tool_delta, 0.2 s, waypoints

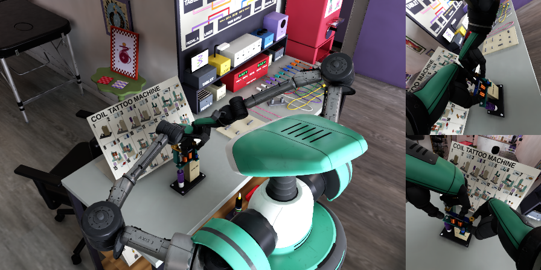R -28 890 992, -30 90 -31, -76 -4 64, 3, tips 15 35 124, 16 60 125, 6 45 63, -10 43 56, -22 42 51. L -55 861 943, 4 99 13, -22 14 -97, 20, tips 15 -22 124, 15 -71 126, 6 -43 74, -10 -40 66, -22 -39 60. Base. Camera 1950, 0 65 76, 100 0 0

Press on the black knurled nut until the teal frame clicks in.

R500500500500500500497t501518493i503480492m500500500r500500500l500500500 L500499499498500500501t500500500i499498501m500500500r500500500l500500500 B500500500
